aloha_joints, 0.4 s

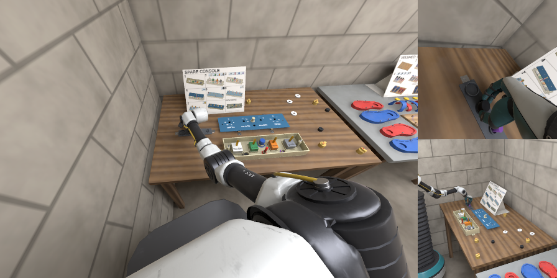R joints 39 -3 51 4 -53 -10, 650 -179 31, 0 1 -100, 98 18 0, 23, tips 15 26 124, 24 63 126, 6 64 125, -10 40 66, -21 39 59. Torso joints 428. Base. Head -25 52. Camera 62 -35 704, 55 -26 -79, -42 -91 0
[0.689, -0.057, 0.883, 0.067, -0.927, -0.178, 0.23, 0.015, 0.026, 0.124, 0.024, 0.063, 0.126, 0.006, 0.064, 0.125, -0.010, 0.040, 0.066, -0.021, 0.039, 0.059, 0.428, 0.000, 0.000, 0.000, -0.438, 0.909]

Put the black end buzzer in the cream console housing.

[0.692, -0.058, 0.874, 0.067, -0.921, -0.178, 0.07, 0.016, 0.035, 0.122, 0.023, 0.060, 0.125, 0.006, 0.061, 0.124, -0.010, 0.040, 0.063, -0.021, 0.040, 0.057, 0.428, 0.000, 0.000, 0.000, -0.435, 0.908]
